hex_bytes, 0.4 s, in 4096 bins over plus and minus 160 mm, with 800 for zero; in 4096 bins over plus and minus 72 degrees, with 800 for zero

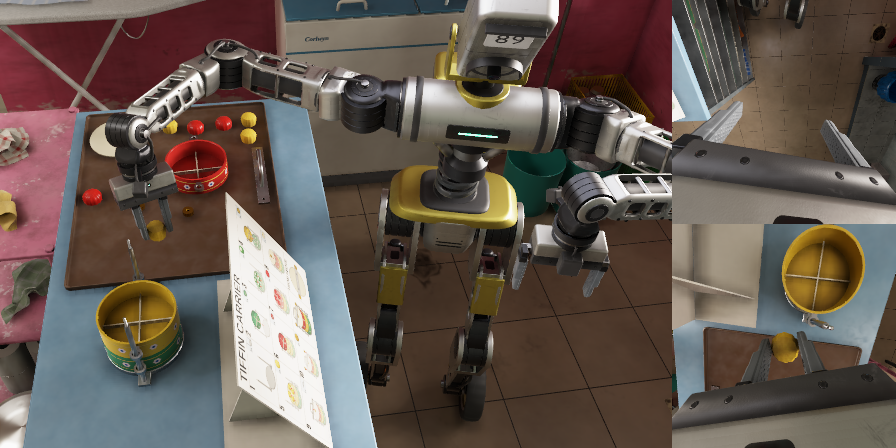R -320 989 914, 13 96 -23, -87 0 -49, 36. L 396 924 741, 0 100 0, 99 0 -11, 110. Base. Camera 1189, 2 73 69, 100 -3 0

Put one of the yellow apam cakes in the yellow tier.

C25A0D7C886F80866AAD9800800800800800800000800800800
